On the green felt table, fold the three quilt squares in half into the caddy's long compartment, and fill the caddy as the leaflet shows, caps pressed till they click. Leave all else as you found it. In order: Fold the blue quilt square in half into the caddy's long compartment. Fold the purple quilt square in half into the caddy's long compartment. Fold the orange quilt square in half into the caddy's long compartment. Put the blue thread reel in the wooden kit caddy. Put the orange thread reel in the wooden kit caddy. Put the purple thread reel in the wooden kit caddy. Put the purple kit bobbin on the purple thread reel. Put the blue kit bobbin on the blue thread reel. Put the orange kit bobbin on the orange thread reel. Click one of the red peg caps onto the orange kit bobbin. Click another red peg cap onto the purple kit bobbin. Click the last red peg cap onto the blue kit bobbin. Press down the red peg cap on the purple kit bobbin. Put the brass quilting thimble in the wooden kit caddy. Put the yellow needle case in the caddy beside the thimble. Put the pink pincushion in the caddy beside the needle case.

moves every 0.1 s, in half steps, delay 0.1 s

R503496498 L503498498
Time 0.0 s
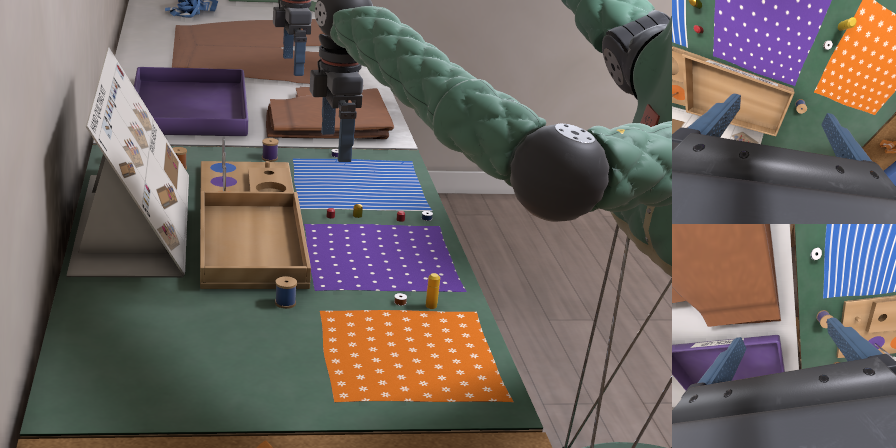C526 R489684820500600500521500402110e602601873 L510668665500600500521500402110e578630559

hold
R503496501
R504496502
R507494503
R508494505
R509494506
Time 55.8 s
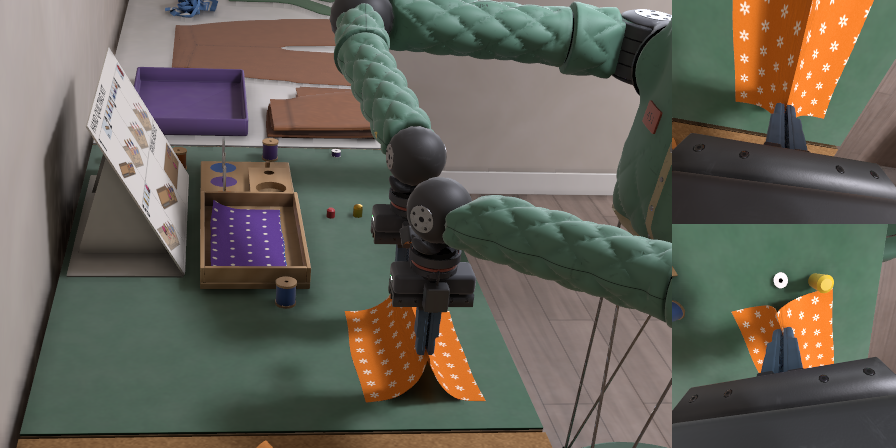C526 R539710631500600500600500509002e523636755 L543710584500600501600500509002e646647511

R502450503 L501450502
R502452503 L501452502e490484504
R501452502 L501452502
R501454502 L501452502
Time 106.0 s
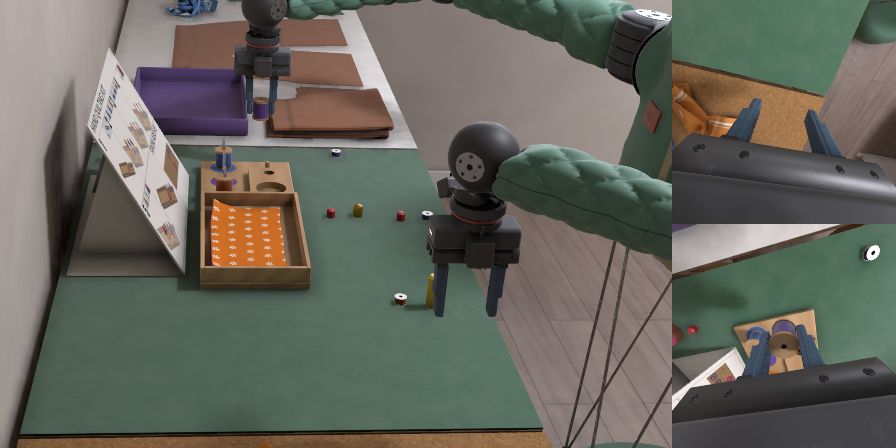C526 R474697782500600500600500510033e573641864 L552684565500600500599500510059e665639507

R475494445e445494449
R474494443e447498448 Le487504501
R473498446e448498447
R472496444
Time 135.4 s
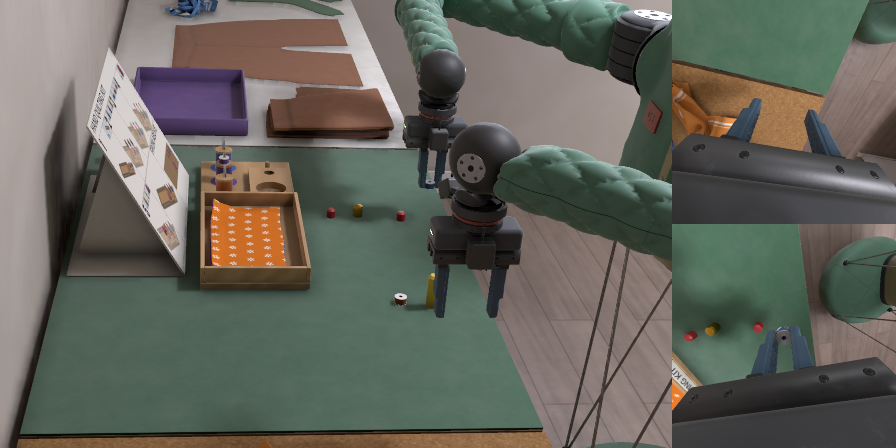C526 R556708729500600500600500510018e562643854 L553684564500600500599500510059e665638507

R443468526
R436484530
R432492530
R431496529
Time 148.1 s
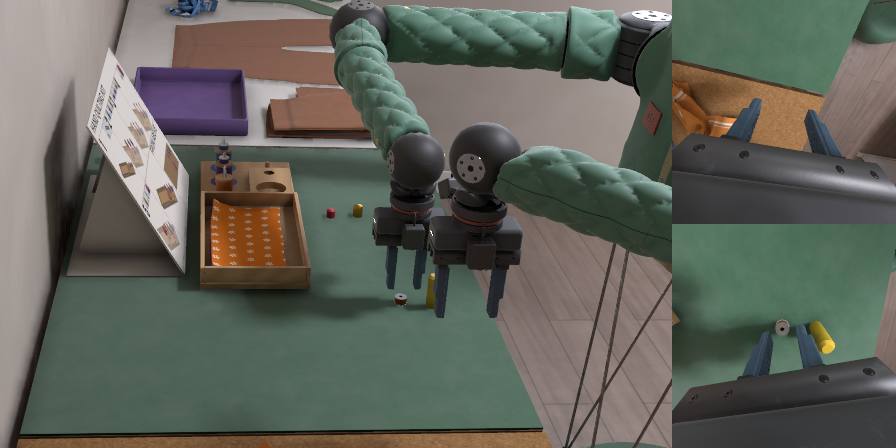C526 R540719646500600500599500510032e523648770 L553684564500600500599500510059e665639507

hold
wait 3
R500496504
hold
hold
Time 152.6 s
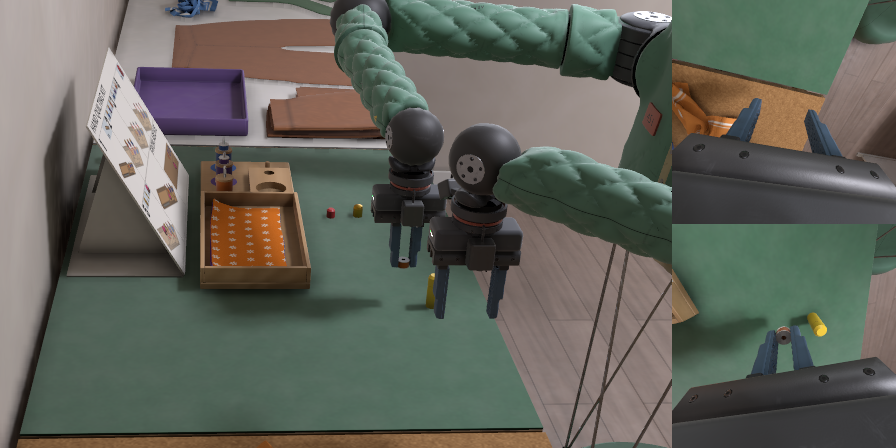C526 R539707647501600500599499510018e524641772 L553684564500600500599500510059e665639507

R459470551
R451488558
R449494558
R450496559e509504553
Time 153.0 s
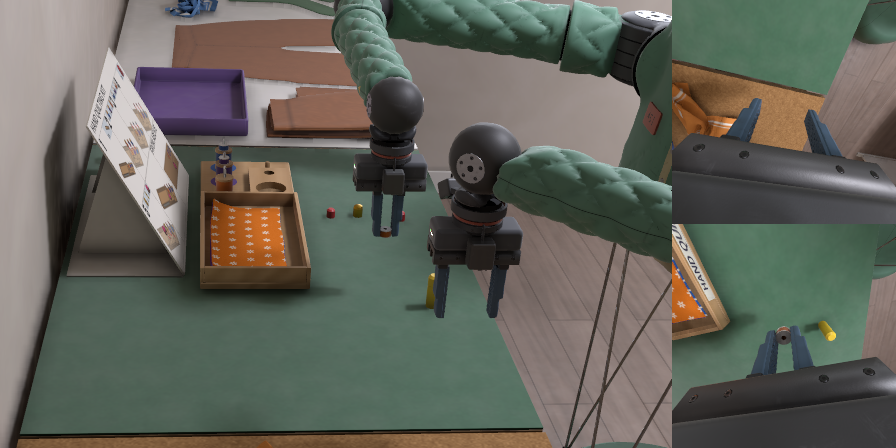C526 R530700657501600500599499510018e525638783 L553684565500600500599500510059e665638507

R448496560e511500552
R450498559
R450498559
R450496559
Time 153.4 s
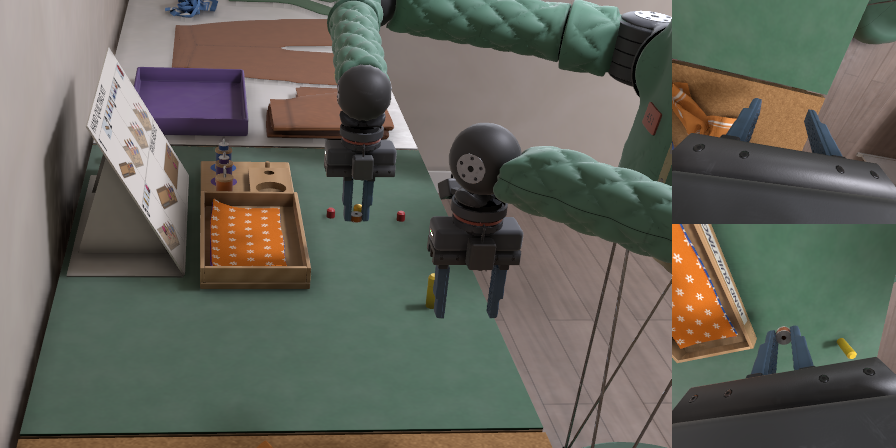C526 R519700669501600500599499510018e528638795 L553684564500600500599500510059e665639507

R451498558
R450498559e513502539
R450496557
R452496556
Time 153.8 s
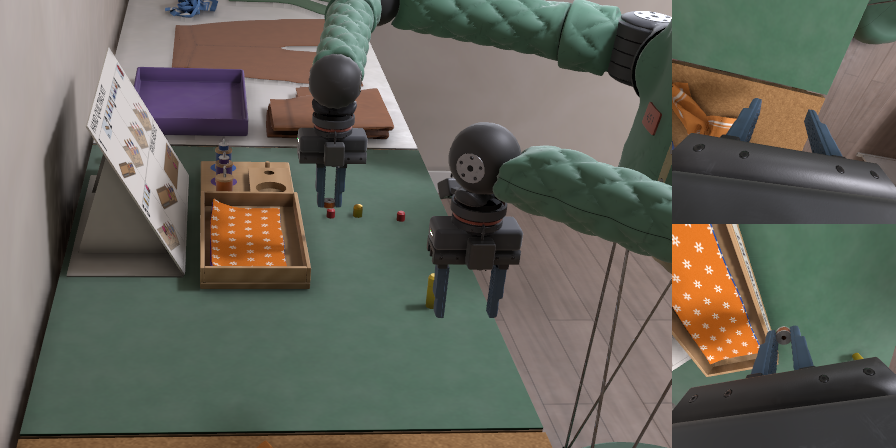C526 R508700682501600500599499510018e532638806 L553684564500600500599500510059e665639507

R451498558
R451496558
R451498558e511502526
R451498558
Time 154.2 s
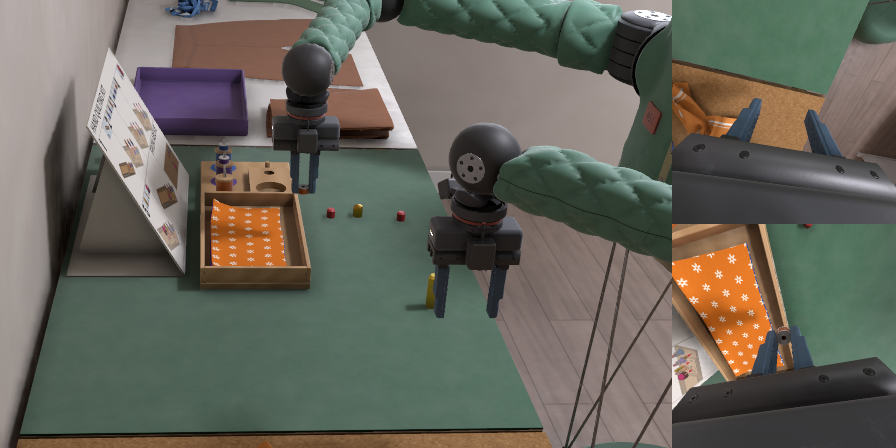C526 R497700694501600500599499511018e535639815 L553684564500600500599500510059e665638507

R451496558
R450494559
R450496557
R450498557e508506516
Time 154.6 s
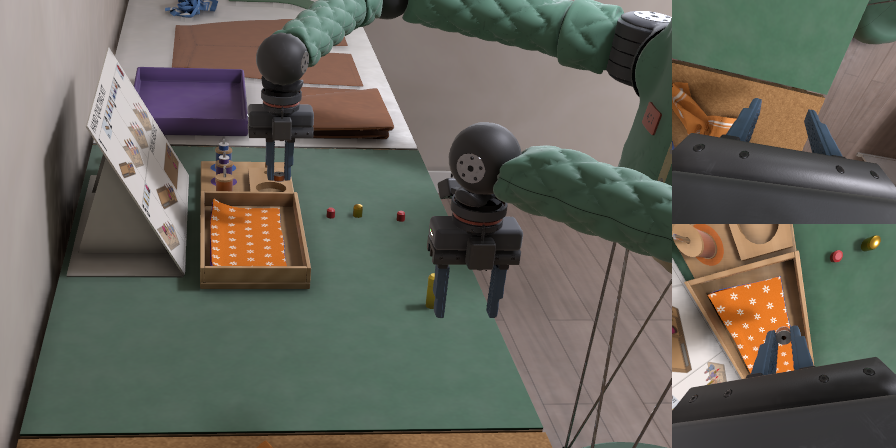C526 R486700707501600500599499511018e539640822 L553684564500600500599500510059e665639507

R451498558e508502514
R451498558e507502512 Le487504501
R451498558e504508507
R450492557499500503500e504502507 Le487492501
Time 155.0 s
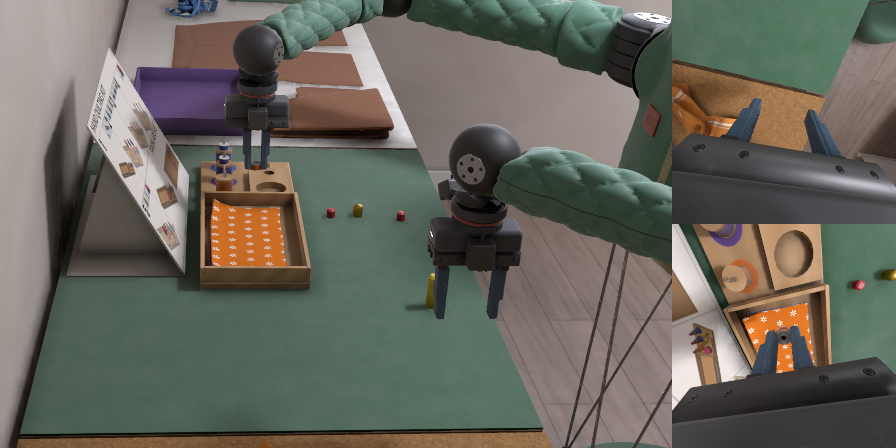C526 R473700721501600500599499510018e542639828 L553684564500600500599500510059e665639507

R451500558e504508507
R455496553 Le485496502
R465504543e499510498
R479512527
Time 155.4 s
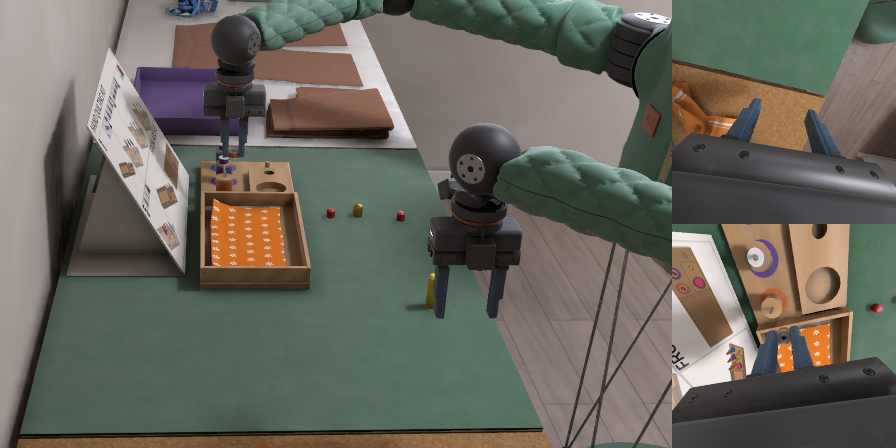C526 R464700731500600500599500510018e543639831 L553684564500600500599500510059e665639507

R491528515
R496520505
R501518502
R504510502
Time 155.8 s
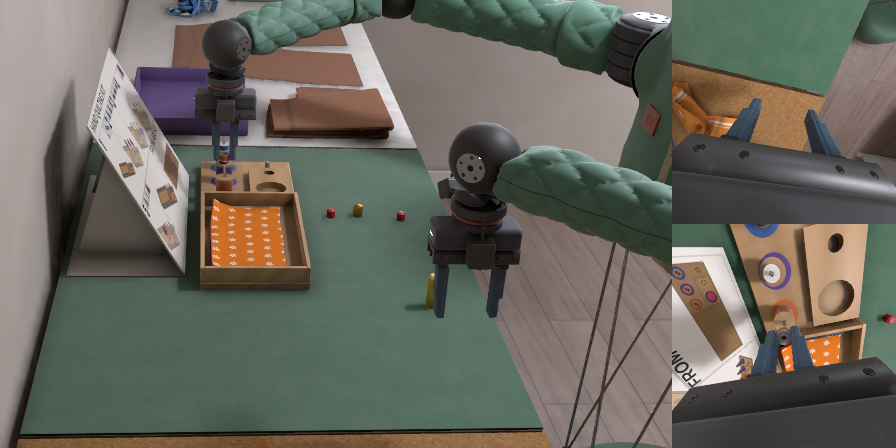C526 R460704735500600500599500511018e544642831 L552684564500600500599500510059e665639507

hold
hold
hold
hold
R501500502499502498500
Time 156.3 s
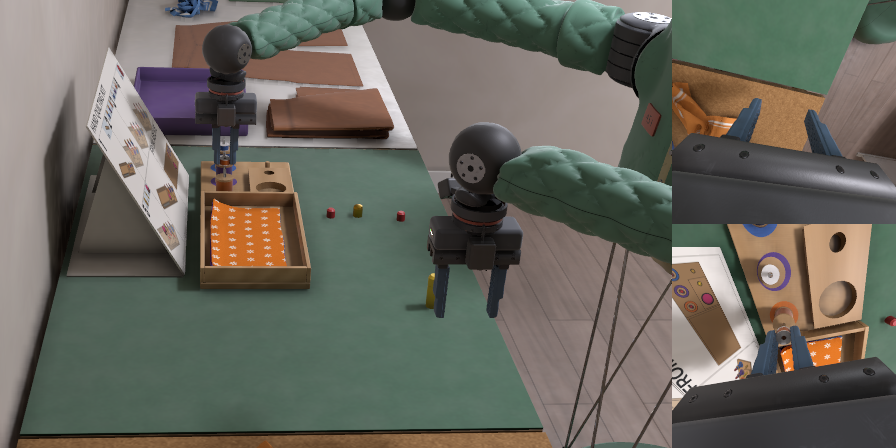C526 R461706735500600500599500510018e544643831 L553684564500600500599500510059e665639507

R503502501
R503504501
R502504503
R502504503
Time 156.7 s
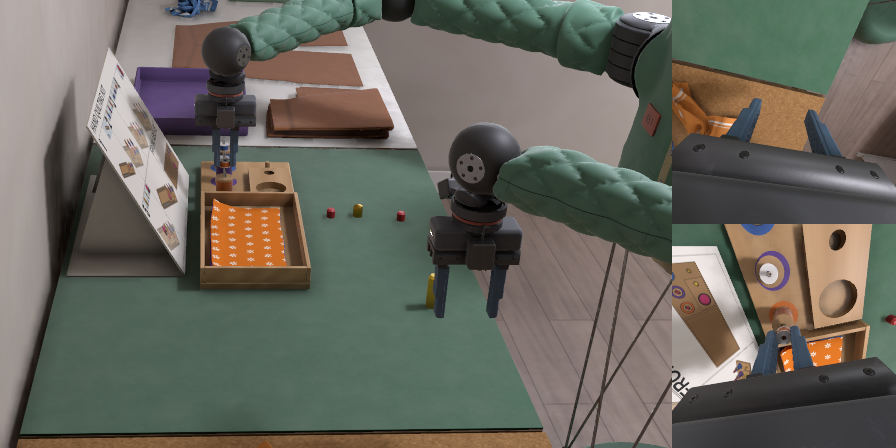C526 R461707735501600499600499510018e543643831 L553684564500600500599500510059e665640507

R501502502
R501504502
R501504502
R501504502
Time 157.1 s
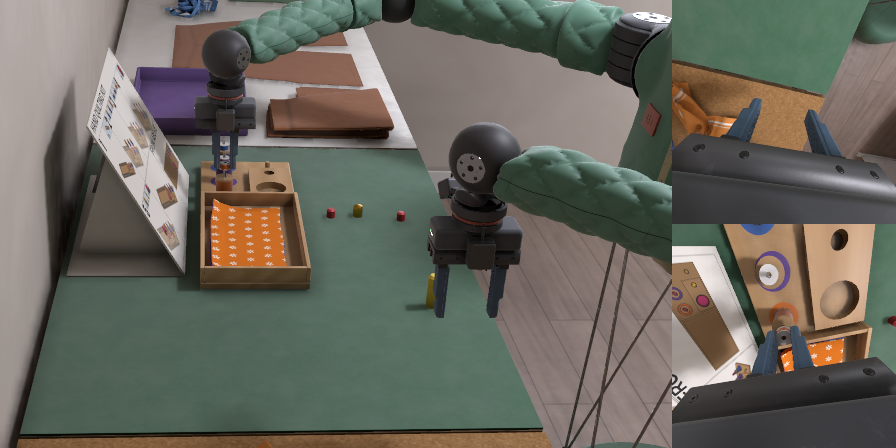C526 R461708735501600500600499510018e543644831 L553684564500600500599500510059e665639507

R501504502
R501504502
R503504501
R503504501
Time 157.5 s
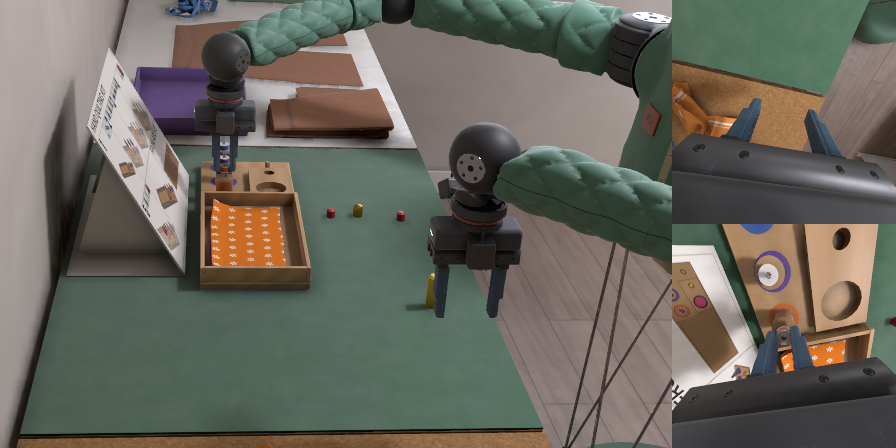C526 R461709735501600500600499510018e543644831 L553684564500600500599500510059e665640507

R501504502
R501504502
R503504501
R501504502
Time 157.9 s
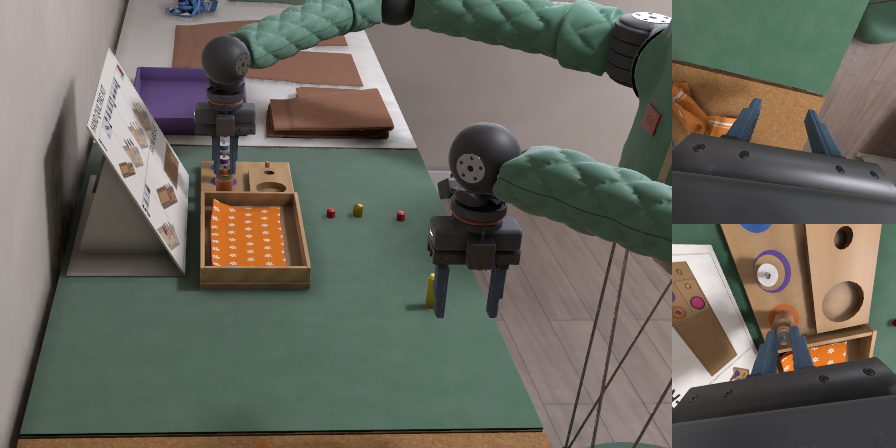C526 R461711735501600500600499510018e543645831 L553684564500600500599500510059e665640507

R501496502
hold
hold
hold
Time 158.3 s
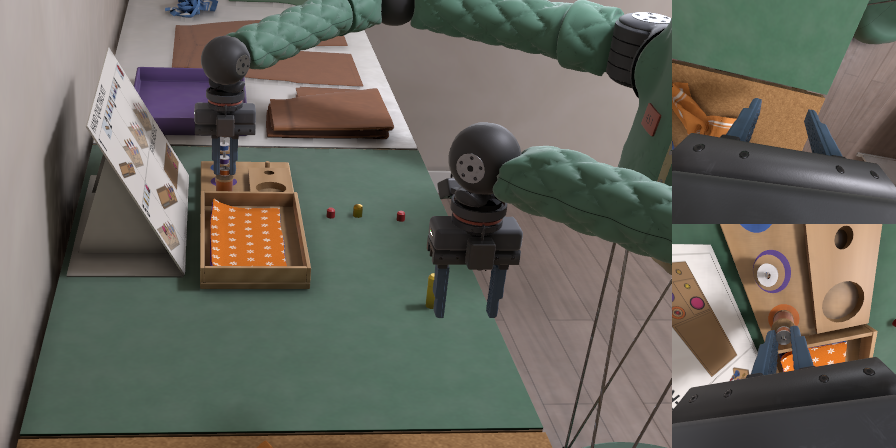C526 R461711735501600500600499510018e543645831 L553684564500600500599500510059e665640507

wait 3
R501500502501500502500
R502502503
R502502503
R502502503
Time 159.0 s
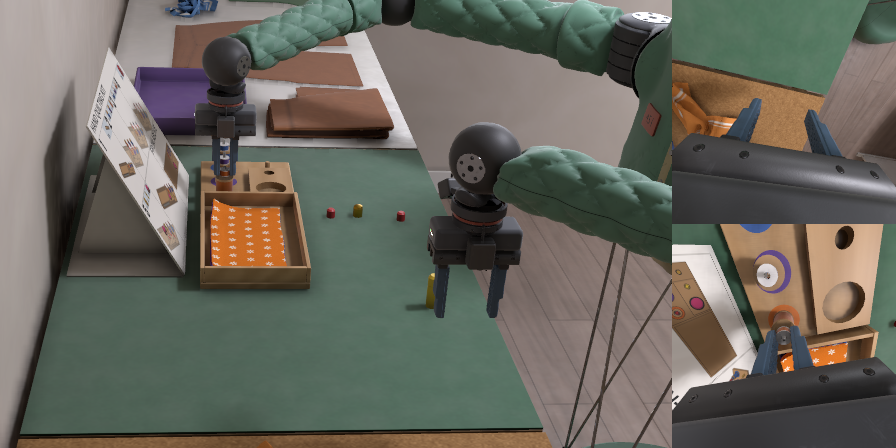C526 R461711735500600500600500510018e543645831 L553684564500600500599500510059e665639507

R501502502
R501502502
R503502501
R503502501
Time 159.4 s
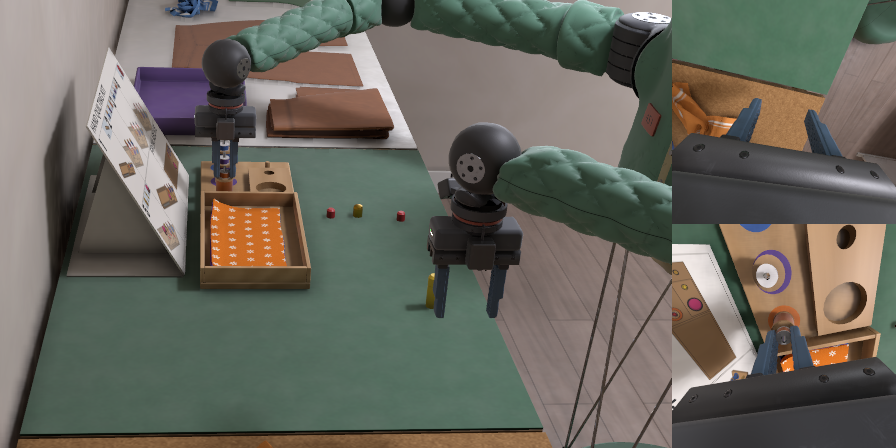C526 R461712735500600500600500510018e543646831 L553684564500600500599500510059e665640507

R501502502
R501498502
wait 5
R502498503500500500513
hold
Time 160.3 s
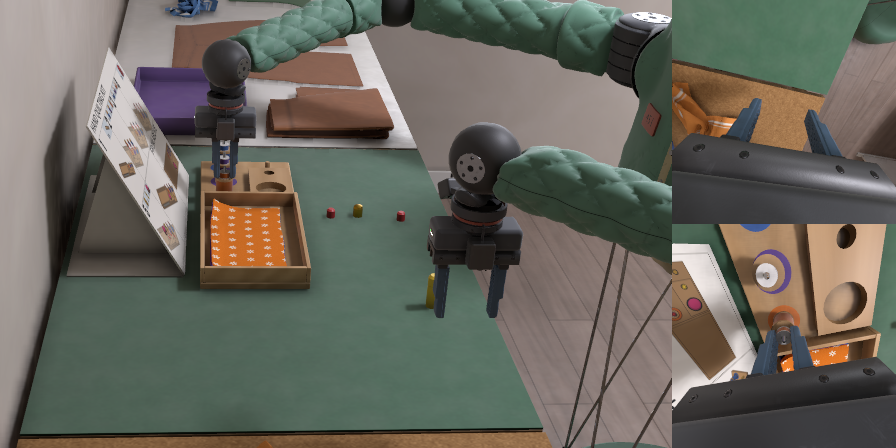C526 R461712735500600500600500510018e543646831 L553684564500600500599500510059e665640507

hold
hold
hold
hold
R501486502
